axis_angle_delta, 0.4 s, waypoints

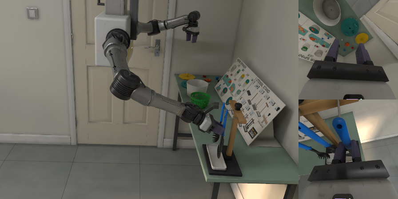R 584 -498 226, 90 4 -44, 5 -100 0, 18. L 472 501 393, -1 1 -100, -66 75 1, 48. Base. Camera 317 -1765 932, -5 91 -42, 99 8 6

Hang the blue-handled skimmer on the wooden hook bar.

right position: 1.5 0.1 -0.3; rotation: 0.28 -0.54 -0.79 0.1; gripper: 0.0
left position: 0.0 0.0 0.0; rotation: -0.50 -0.85 0.15 0.3
base: 0.0 0.0 0.0
